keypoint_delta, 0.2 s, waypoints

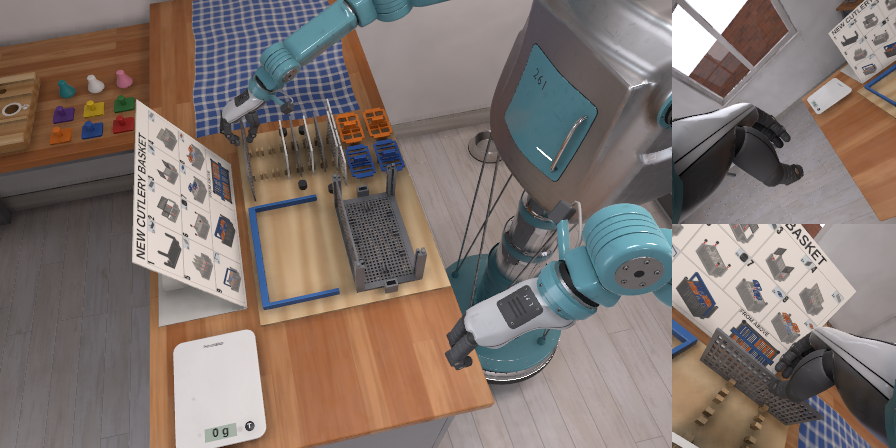R -271 909 872, -8 100 -2, -98 -8 -20, 15, tips 15 32 124, 21 62 125, 4 61 125. L 155 634 239, 0 100 0, 95 0 33, 40, tips 15 -19 124, 21 -74 125, 4 -74 125. Base. Camera 1027, -4 83 56, 100 5 0

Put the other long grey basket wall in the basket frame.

R499512500504500500496499498t500500499i500500500m500500500 L500500500496500498504500501t500500500i500500500m500500500
